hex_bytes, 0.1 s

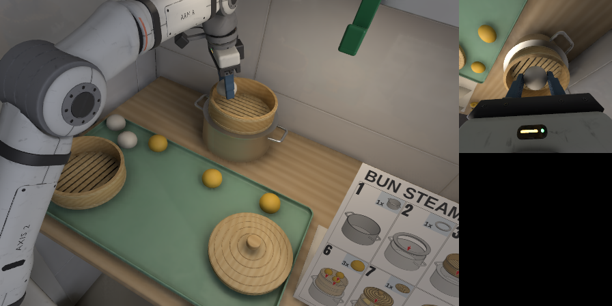R 51 448 659, 20 98 6, -29 0 96, 48. Camera 1432, 9 72 69, 99 -13 0

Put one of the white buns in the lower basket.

7F980680B800800800917
